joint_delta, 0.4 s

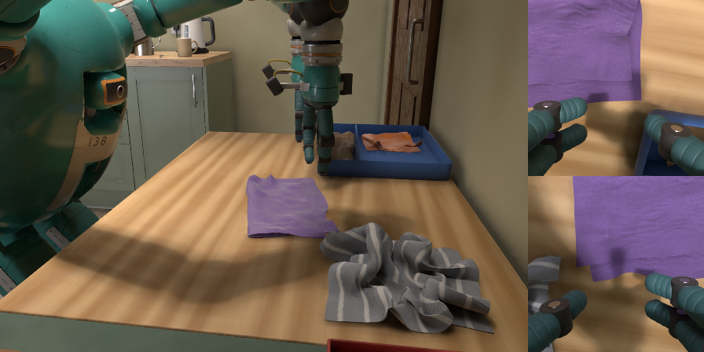R joints 141 53 -121 82 123 -66 -60, 592 -159 113, 1 0 -100, -23 97 0, 44, tips 0 -31 146, 12 30 147, -12 30 147. L joints 134 42 -101 83 112 -74 -20, 551 32 114, 1 0 -100, -12 99 0, 43, tips 0 31 146, 12 -30 146, -12 -30 147. Torso joints 371. Base. Camera 626 -845 318, -17 93 -32, 98 18 -1

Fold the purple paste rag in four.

R498500500499502501507499t500500499i500499500m500499500 L502499493499506505514499t500501500i500500500m500500500 B500500500
